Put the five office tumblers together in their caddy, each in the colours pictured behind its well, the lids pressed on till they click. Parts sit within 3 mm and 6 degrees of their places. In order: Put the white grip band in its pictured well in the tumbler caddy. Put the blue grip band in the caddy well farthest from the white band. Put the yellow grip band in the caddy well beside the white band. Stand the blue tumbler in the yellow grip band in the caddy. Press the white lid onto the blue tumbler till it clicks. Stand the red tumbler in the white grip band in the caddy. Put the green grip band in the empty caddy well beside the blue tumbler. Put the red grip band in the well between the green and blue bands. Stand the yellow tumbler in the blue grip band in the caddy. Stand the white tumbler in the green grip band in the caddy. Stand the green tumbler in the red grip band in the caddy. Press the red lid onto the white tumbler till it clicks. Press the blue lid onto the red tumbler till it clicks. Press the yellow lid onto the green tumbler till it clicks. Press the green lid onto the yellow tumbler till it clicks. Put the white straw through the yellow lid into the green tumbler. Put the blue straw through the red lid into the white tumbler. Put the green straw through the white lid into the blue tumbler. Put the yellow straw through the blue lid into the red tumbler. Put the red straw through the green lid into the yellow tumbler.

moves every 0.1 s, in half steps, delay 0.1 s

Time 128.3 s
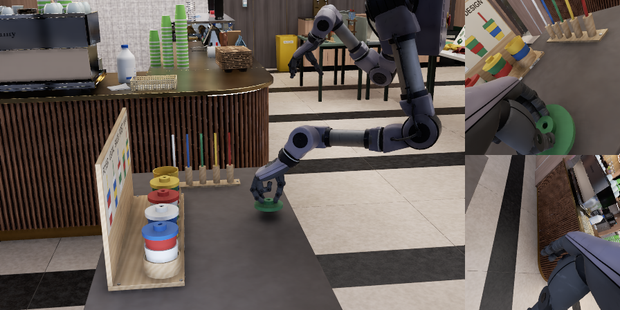C518 R571588772523595521414510550096t515488623i526605624m505606625r484606622l460602603e644587767 L520656629500600500596500474024t515472624i522433625m505433625r489460560l473463556e618602599

L413446536r500499497l500499498
L413446536
L411446539r500499498l500499498
L415450540
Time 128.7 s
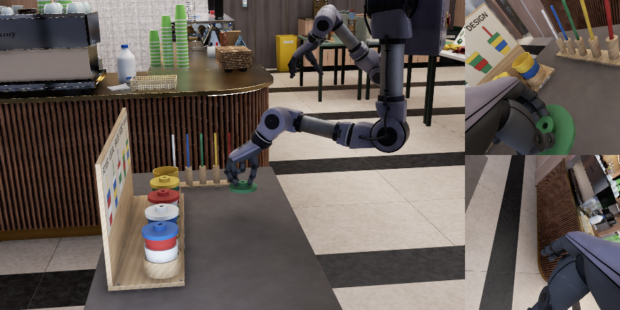C518 R571588772523595521414510550096t515488623i526605624m505606625r484606622l460602603e644587767 L500644637500600500596500474024t515472624i522433625m505433625r488459557l473462553e598604608

L413450543
L414452542r500499499l500499499
L408454540
L406464536
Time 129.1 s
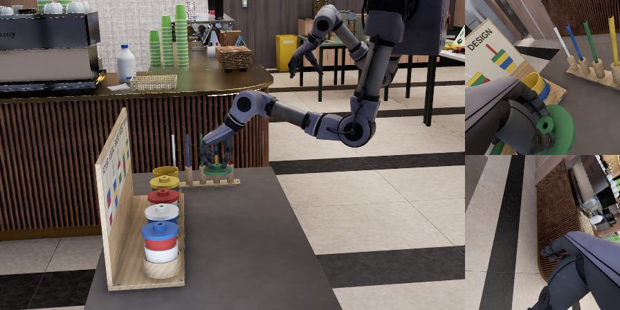C518 R571588772523595521414510550096t515488623i526605624m505606625r484606622l460602603e644587767 L481633646501600500596500474024t515472624i522433625m505433625r488458556l472461552e577601619

L401476528
L396486522
L395498513
L402508504
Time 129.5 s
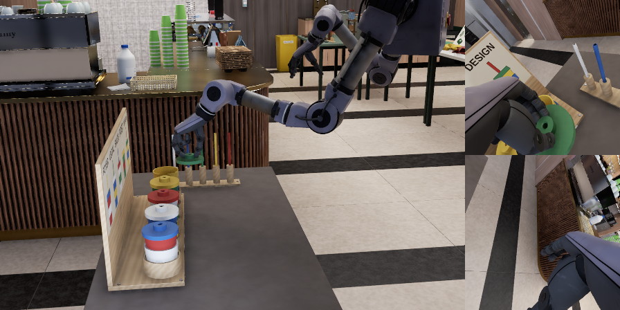C518 R571588772523595521414510550096t515488623i526605624m505606625r484606622l460602603e644587767 L459628652501600500596499474024t515472624i522433625m505433625r488457556l472460551e556590626

L428512498
L455512497
L480510498
L494504498
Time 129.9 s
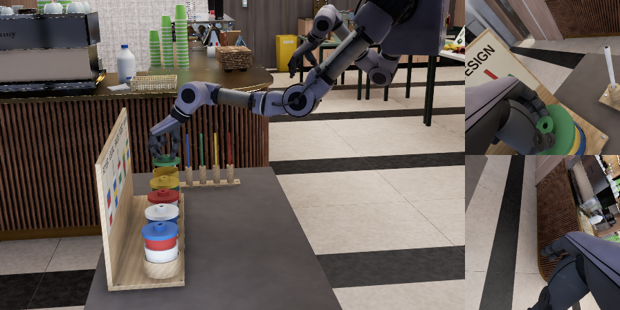C518 R571588772523595521414510550096t515488623i526605624m505606625r484606622l460602603e644587767 L445631652501600500596499474024t515472624i522433625m505433625r488457556l472460551e546583628

hold
hold
L498508499501500496500
L496514499500500490500
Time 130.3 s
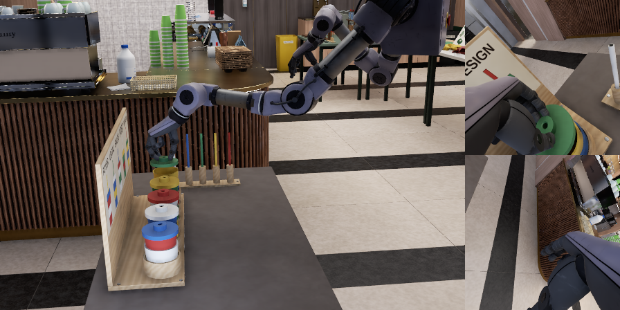C518 R571588772523595521414510550096t515488623i526605624m505606625r484606622l460602603e644587767 L444632652502600500596498474024t515472624i522433625m505433625r488457556l472460551e546582628

L494514501501500488500
L494514501501500488500
L497514500500500493500
L500512500
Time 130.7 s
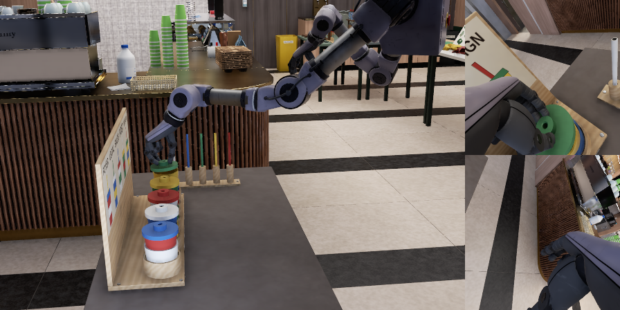C518 R571588772523595521414510550096t515488623i526605624m505606625r484606622l460602603e644587767 L443635652510600501596491474024t515472624i522433625m505433625r488457556l472460551e541577630

L504508501
L508504499
L507504500499500504500
L506506499500500510500
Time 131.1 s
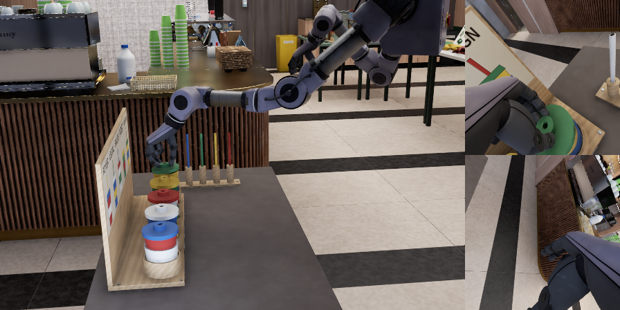C518 R571588772523595521414510550096t515488623i526605624m505606625r484606622l460602603e644587767 L445636652508600500596492474024t515472624i522433625m505433625r488457556l472460551e543579629

L504508501499500512500
L504508501498500513500
L504512501
L507518497
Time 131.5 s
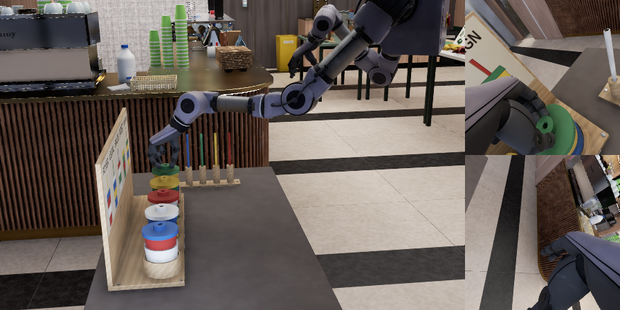C518 R571588772523595521414510550096t515488623i526605624m505606625r484606622l460602603e644587767 L445638652500600500596500474024t515472624i522433625m505433625r488457556l472460551e547583628

L510526497
L514532498
L515534496
hold
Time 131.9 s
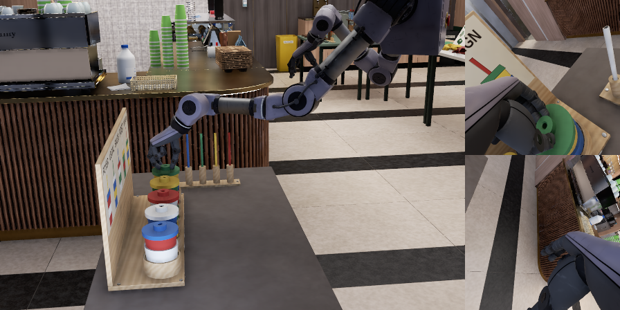C518 R571588772523595521414510550096t515488623i526605624m505606625r484606622l460602603e644587767 L445638652499600500596501474024t515473624i522434625m505433625r488457556l472460551e548584628

hold
L508520499
L504510501t501490498i500504499m500504499l500499499
L502504501t500497500i500502500m500502500l500499500
L500500500t500501500i500499500m500499500l500501500
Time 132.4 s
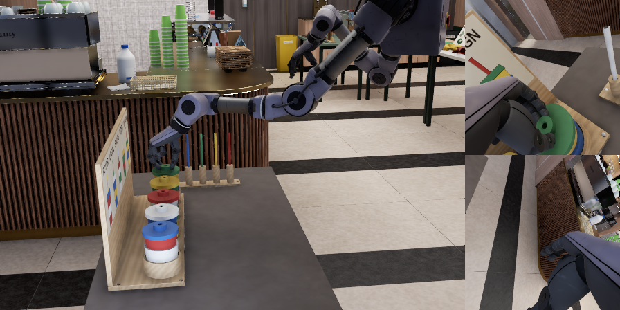C518 R571588772523595521414510550096t515488623i526605624m505606625r484606622l460602603e644587767 L445638652500600500596500474025t515473624i522434625m505433625r488457556l472460551e547583628

L500500500l500501501
L500498500i500499500m500499500
L500486503t500501500i500499500m500499500
L500472510500502500500i500499500m500499500
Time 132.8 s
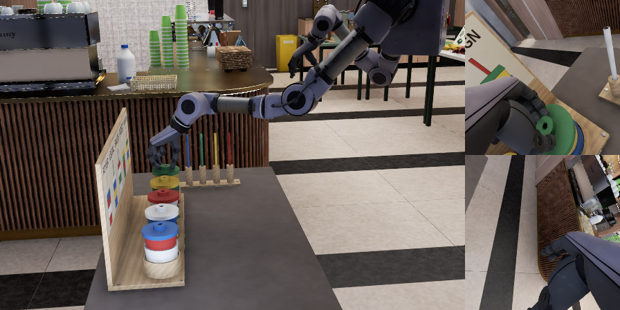C518 R571588772523595521414510550096t515488623i526605624m505606625r484606622l460602603e644587767 L445638652500600500596500474028t515475624i522432625m505432625r488457556l472461552e547583628

L500460532500512500500t500502500i500498500m500498500
L501454554500522500500i500497500r500501504l500501503
L502452573500528500500r500502506l500501504
L506452585500532500500t500501500m500499500r500503507l500501505
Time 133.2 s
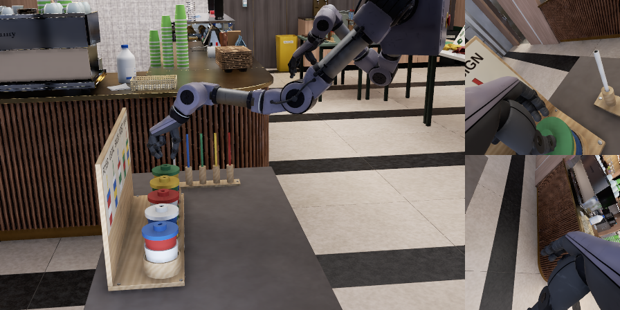C518 R571588772523595521414510550096t515488623i526605624m505606625r484606622l460602603e644587767 L445629660500600500593500463032t515477624i523429625m505430625r488458558l473461554e545580633

L507452591500534500500r500501505l500501504
L507456591500534500500r500500504l500501503
L506458588501532498500
L504462584501530498500r500500502l500500501
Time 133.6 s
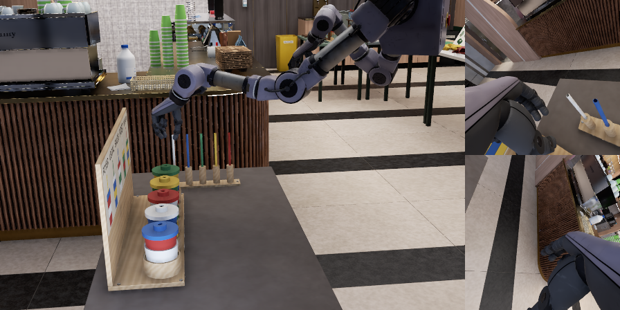C518 R571588772523595521414510550096t515488623i526605624m505606625r484606622l460602603e644587767 L447618680500600499580500440033t515477624i523429625m505429625r489460565l473463559e542572644

L500472562500522500500
L499482539500514500500
L500492517
L501498506502502501500
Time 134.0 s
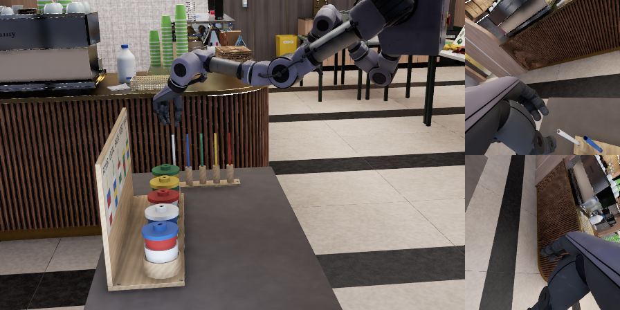C518 R571588772523595521414510550096t515488623i526605624m505606625r484606622l460602603e644587767 L447613692500600499571499429033t515477624i523429625m505429625r489460566l473462559e539565649

hold
hold
L501514498t500499500i500502500m500501500
L504530498t500495500i500505500m500504500
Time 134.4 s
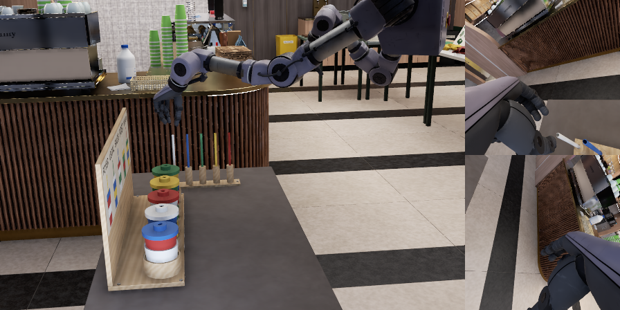C518 R571588772523595521414510550096t515488623i526605624m505606625r484606622l460602603e644587767 L447613693499600500570500429033t515477624i523429625m505429625r489460566l473462559e539566649

L505548496
L505554496t500496500i500505500m500504500
L504548498t500496500i500505500m500505500
L503536500t500496500i500505500
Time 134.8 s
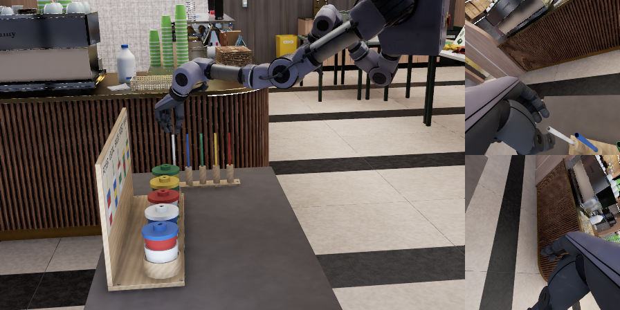C518 R571588772523595521414510550096t515488623i526605624m505606625r484606622l460602603e644587767 L448623692500600500570500429023t515472624i522435625m505434625r489460566l473462559e539567648

L500520500t500496500i500505500m500505500
Lt500496500i500505500m500505500
Lt500496500i499505500m500505500
Lt500496500i499506500m500505500
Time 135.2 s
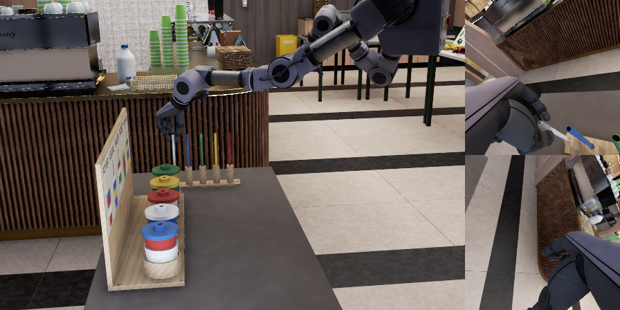C518 R571588772523595521414510550096t515488623i526605624m505606625r484606622l460602603e644587767 L448627692500600500570500429011t515467624i521441626m505440625r489460566l473462559e539566648

Lt500496500i499506500m500505500
Lt500496500i499506500m500505500
Lt500496500m500505500
Lt500499500i500502499m500501500
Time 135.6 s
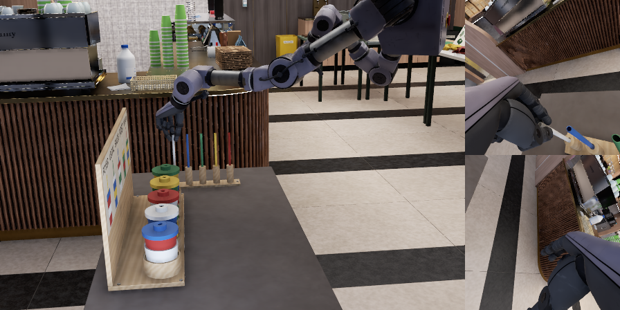C518 R571588772523595521414510550096t515488623i526605624m505606625r484606622l460602603e644587767 L448627692499600500570500429002t515463625i521447626m505446626r489460566l473462559e539566648

Lt500498499i500502499m500500499r500500499l500500499
L500500500r500500498
L500490500
L500474500l500500499
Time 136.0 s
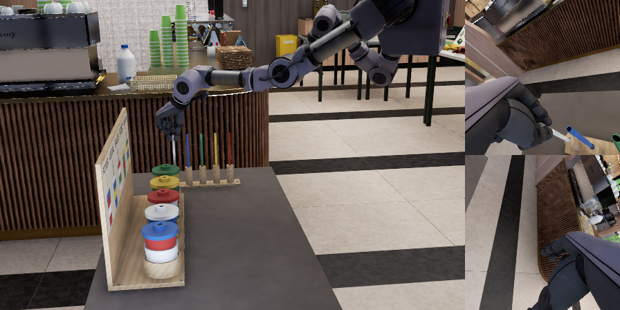C518 R571588772523595521414510550096t515488623i526605624m505606625r484606622l460602603e644587767 L448627692500600500570500429001t515463624i521448626m505446625r489460565l473462558e539567648

L500450500
L500426500
L499416492
L499420477
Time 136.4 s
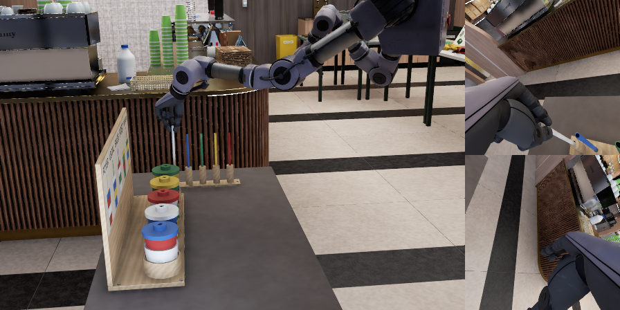C518 R571588772523595521414510550096t515488623i526605624m505606625r484606622l460602603e644587767 L448614692499600500570501429001t515463624i521448626m505445625r489460564l473462558e540568648

L500428456
L500432438
L500440424
L500450414500500497500
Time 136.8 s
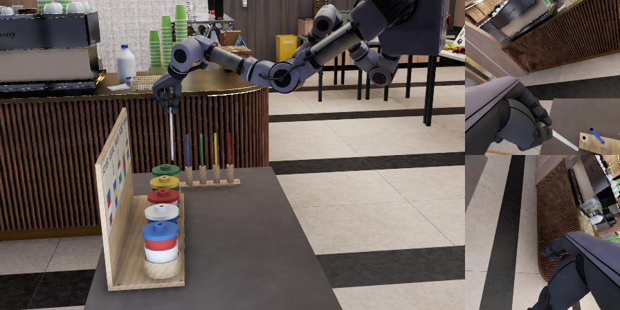C518 R571588772523595520414510550096t515488623i526605624m505606625r484606622l460602603e644587767 L448598681499600500570501429001t515463624i521448626m505445625r489460564l473462558e539570641

L502462408
L501474402
L501486402
L502494401
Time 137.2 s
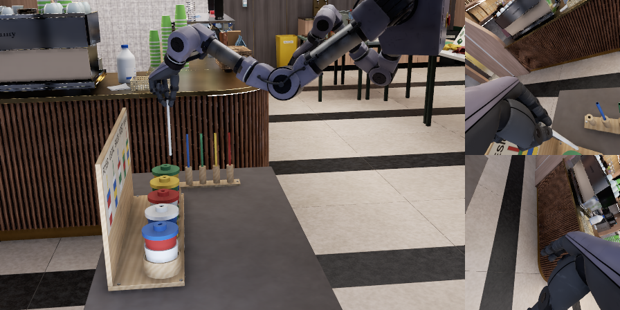C518 R571588772523595520414510550096t515488623i526605624m505606625r484606622l460602603e644587767 L448590660500600500571500429001t515463624i521448626m505445625r489460564l473462558e537573625

L502500401
L501504402
L497508404
L494510405
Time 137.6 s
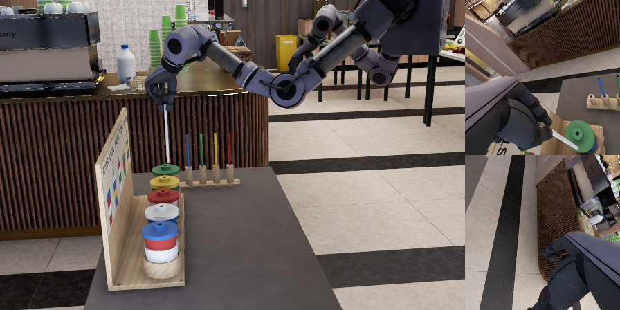C518 R571588772523595520414510550096t515488623i526605624m505606625r484606622l460602603e644587767 L449590639500600500570500429001t515463624i521448626m505445625r489460564l473462558e537574606

L493510424
L494508454
L496506478
hold
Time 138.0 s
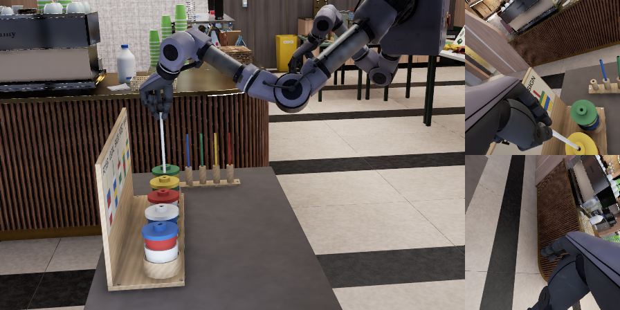C518 R571588772523595521414510550096t515488623i526605624m505606625r484606622l460602603e644587767 L447592625500600500570500429001t515463624i521448626m505445625r489460564l473462558e537573596

L498500499
hold
hold
L502504504
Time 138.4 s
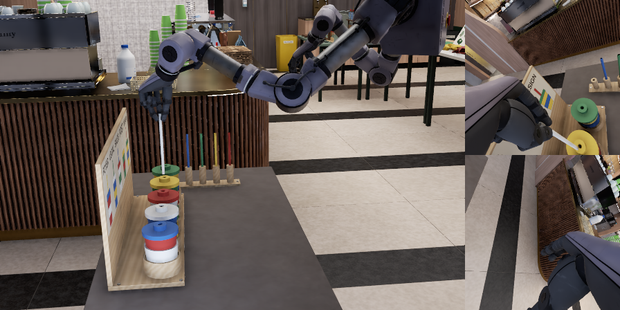C518 R571588772523595521414510550096t515488623i526605624m505606625r484606622l460602603e644587767 L447592624500600500570500429001t515463624i521448626m505445625r489460564l473462558e537573596

L502510511
L500512510
L499514504
L500514500
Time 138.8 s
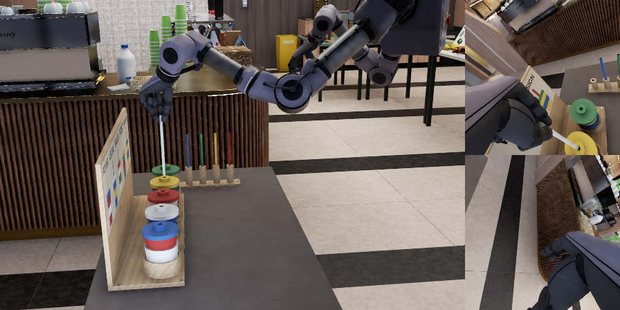C518 R571588772523595521414510550096t515488623i526605624m505606625r484606622l460602603e644587767 L447594626500600500570500429001t515463624i521448626m505445625r489460564l473462558e538574597

L500516500
L500512500
hold
L500502500
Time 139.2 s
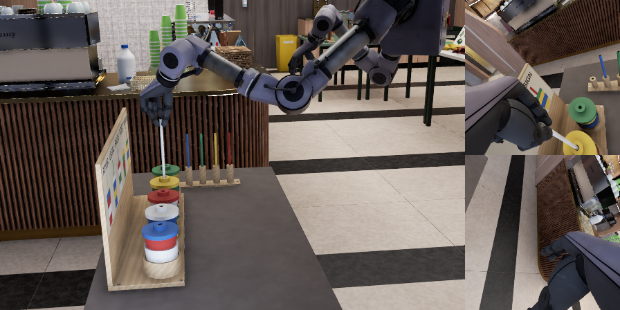C518 R571588772523595521414510550096t515488623i526605624m505606625r484606622l460602603e644587767 L447597626500600500570500429001t515463624i521448626m505445625r489460564l473462558e538574597

hold
hold
L500508500
L500522500
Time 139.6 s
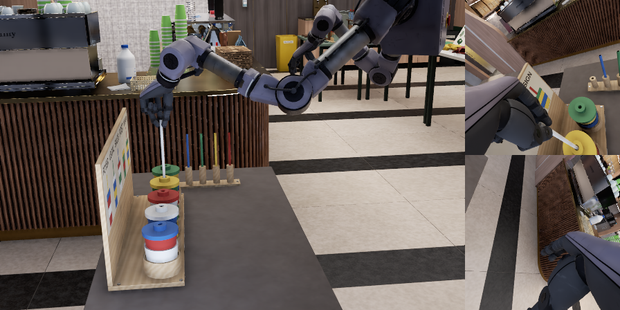C518 R571588772523595521414510550096t515488623i526605624m505606625r484606622l460602603e644587767 L447598626500600500570500429001t515463624i521448626m505445625r489460564l473462558e539575597

L501544498
L502564497
L501574496
L500576497
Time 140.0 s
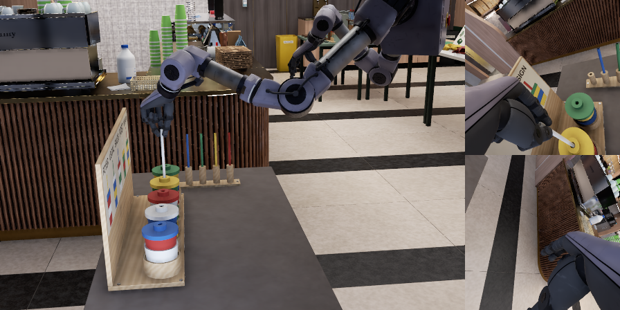C518 R571588772523595521414510550096t515488623i526605624m505606625r484606622l460602603e644587767 L448609625500600500570500429001t515463624i521448626m505445625r489460564l473462558e541578598

L500566497
L501554498t501498500i500501500r500500499
L501538498t500499500i500501500
L500526500t500501500i500500499m500499500r500500501
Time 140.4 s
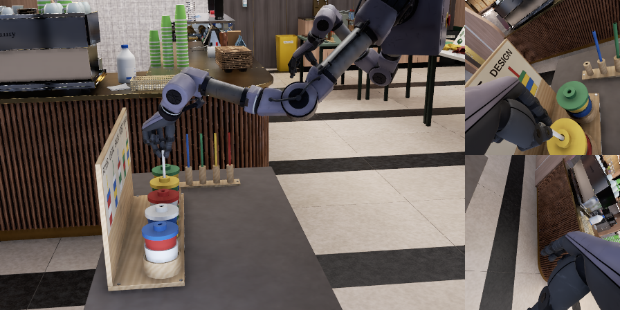C518 R571588772523595521414510550096t515488623i526605624m505606625r484606622l460602603e644587767 L448622625501600500570500429001t515463624i521448626m505445625r489460564l473462558e543580599

L500514500i500499500r500500501
Lt500501500m500499500
Lt500501500i500498500m500499500
L500500500t500502500i500498500m500497500
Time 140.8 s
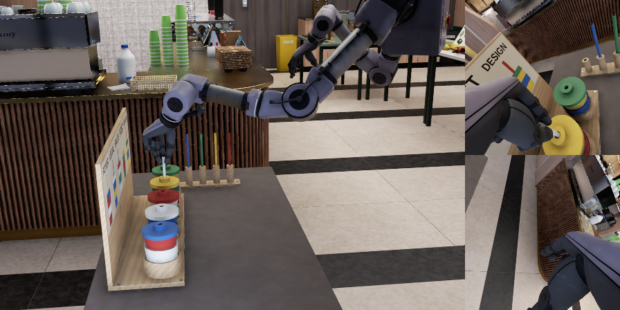C518 R571588772523595521414510550096t515488623i526605624m505606625r484606622l460602603e644587767 L448625625500600500570500429004t515464624i521447626m505444625r489460564l473462558e543580600

Lt500506500i501492500m500494500l500500501
Lt500509500i501488500m500491500r500500501
Lt500506500l500500501
Lt500502500r500500501l500500501
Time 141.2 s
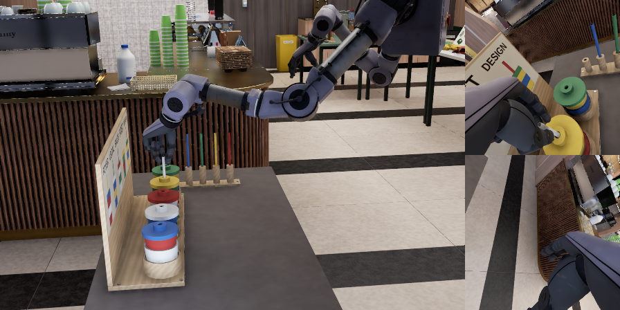C518 R571588772523595521414510550096t515488623i526605624m505606625r484606622l460602603e644587767 L448625625500600500570500429019t515471625i522438626m505437625r489460565l473462558e543580600

L500494500r500500501
L500482500
L499470504t500498500i500502500m500502500
L501460516500502500500t500496500m500501500r500500499
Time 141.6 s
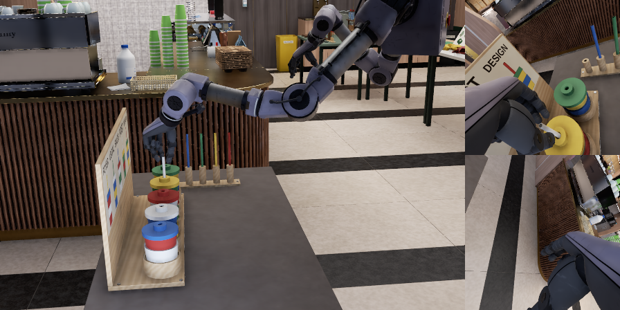C518 R571588772523595521414510550096t515488623i526605624m505606625r484606622l460602603e644587767 L448622625500600500571500429022t515472624i522434626m505435625r489460566l473462559e543580599

L507456535500506500500t500499500r500500501
L513460561500510500500t500499500m500501500r500500501
L516466580500512500500
L518470589500514500500
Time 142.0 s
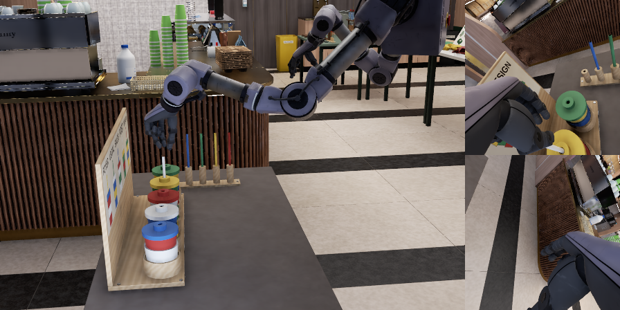C518 R571588772523595521414510550096t515488623i526605624m505606625r484606622l460602603e644587767 L450613635500600500567500425018t515470625i522436626m505436625r489460567l473462559e542580606

L517474590500514500500r500500499
L518480596500514500500
L518488596500514500500
L519496597500514500500
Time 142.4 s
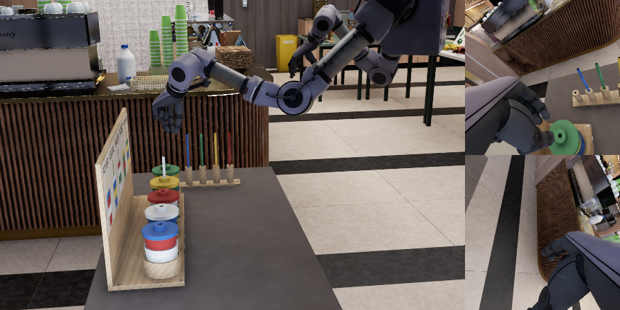C518 R571588772523595521414510550096t515488623i526605624m505606625r484606622l460602603e644587767 L453608655499600500558500419018t515470625i522436626m505437625r489460566l473462559e542580621

L518504599500514500500
L516512595500514500500
L516514595500514500500
L515516592500514500500
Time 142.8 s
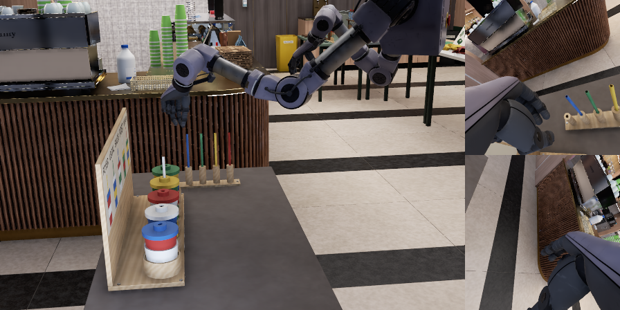C518 R571588772523595521414510550096t515488623i526605624m505606625r484606622l460602603e644587767 L457610677500600500549500413018t515469625i522436626m505437625r489460566l473462559e543577637

L513516578500512500500
L509510553500508500500
L504506532
L501502513502502501500
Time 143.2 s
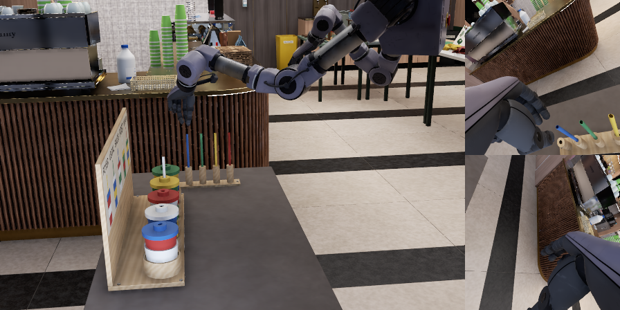C518 R571588772523595521414510550096t515488623i526605624m505606625r484606622l460602603e644587767 L460612692500600499542499409018t515469625i522436626m505437625r489460566l473462559e543573645

hold
hold
hold
L500506500500504500500
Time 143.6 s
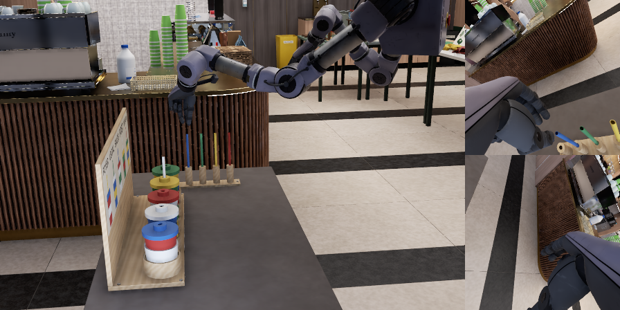C518 R571588772523595521414510550096t515488623i526605624m505606625r484606622l460602603e644587767 L460613693500600500542500409018t515469625i522436626m505437625r489460566l473462559e544573645

L501514498500510500500
L500522497500520500500
L498530499500524500500
L498538499500518500500
